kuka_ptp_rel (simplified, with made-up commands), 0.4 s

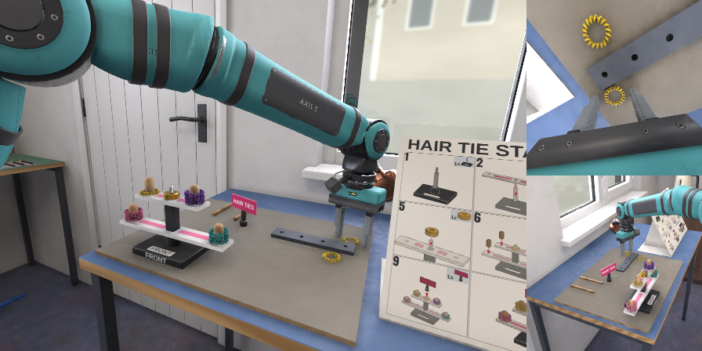R joints 37 28 80 0 72 -18, 741 -520 786, 0 1 -100, 34 94 0, 53. Camera 124 -531 1059, 91 35 -23, 36 -93 3

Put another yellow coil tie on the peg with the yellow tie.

PTP_REL {A1 0.00, A2 -0.08, A3 0.17, A4 -0.17, A5 -0.37, A6 0.05}
